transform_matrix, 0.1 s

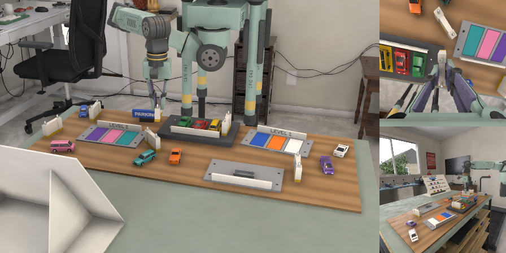R 569 -94 114, 1 -1 -100, 21 -98 1, 13. Base. Camera 1725 356 646, -86 -26 -45, -28 96 -1
matrix: 0.977 0.211 0.010 0.569 0.211 -0.977 -0.013 -0.094 0.007 0.015 -1.000 0.114; gripper: 0.013
base: 0.000 0.000 0.000

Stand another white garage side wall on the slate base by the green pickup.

matrix: 0.999 0.045 0.000 0.541 0.045 -0.999 -0.005 -0.066 0.000 0.005 -1.000 0.096; gripper: 0.008
